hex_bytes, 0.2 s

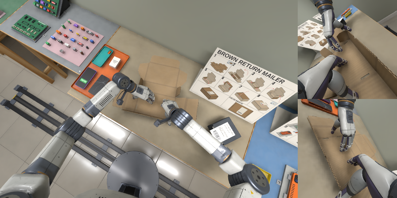R 115 800 171, 4 99 -14, -28 14 95, 96, tips 16 -19 121, 21 101 126, 4 106 125, -12 107 122, -28 105 102. L -20 830 260, 2 100 1, -97 2 23, 96, tips 15 8 123, 21 -104 125, 4 -106 125, -13 -106 122, -28 -104 102. Base. Camera 1645, 2 95 31, 100 -2 0

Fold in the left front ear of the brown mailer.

7CD86785896F7ED80A0007F681C807800800800800800800800800800800800800800800800800800800000800800800800800800800800800800800800800800800800800800
